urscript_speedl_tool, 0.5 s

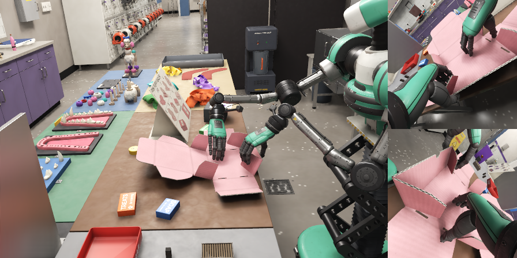R 69 660 1256, -15 99 -2, 10 -1 -100, 92, tips 14 -6 124, 20 102 125, 4 100 125, -13 102 122, -28 100 104. L 192 621 1114, -5 100 0, 100 5 8, 38, tips 15 -23 124, 21 -83 125, 4 -69 125, -12 -72 122, -28 -75 110. Base. Camera 1476, -2 40 92, 100 5 0

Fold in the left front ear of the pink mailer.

speedl(in_tool([0.000, 0.000, 0.000, 0.00, 0.00, 0.00]), a=5) # right
rq_move(6) # right
set_thumb([0.000, 0.000, 0.000]) # right
set_index([0.000, 0.000, 0.000]) # right
set_middle([0.000, 0.000, 0.000]) # right
set_ring([0.000, 0.000, 0.000]) # right
set_little([0.000, 0.000, 0.000]) # right
speedl(in_tool([0.009, -0.003, 0.001, -0.02, -0.01, 0.00]), a=5) # left
rq_move(255) # left
set_thumb([0.002, -0.037, -0.015]) # left
set_index([-0.002, 0.035, -0.009]) # left
set_middle([0.002, 0.036, -0.012]) # left
set_ring([0.000, 0.016, 0.000]) # left
set_little([0.000, 0.015, 0.000]) # left
set_base([0.000, 0.000, 0.000])
